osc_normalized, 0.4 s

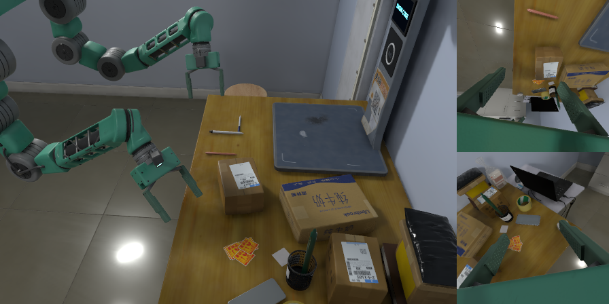R 498 -397 294, 61 -45 -65, -59 -81 1, 99. L 498 109 316, 12 -42 -90, 99 -2 14, 104. Base. Camera 659 -985 963, -6 77 -64, 100 7 0

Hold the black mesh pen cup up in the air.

[0.573, -0.162, 0.033, -0.308, -0.477, 0.005, -0.90, 0.000, 0.000, 0.000, 0.000, 0.000, 0.000, -1.00, 0.000, 0.000, 0.000]
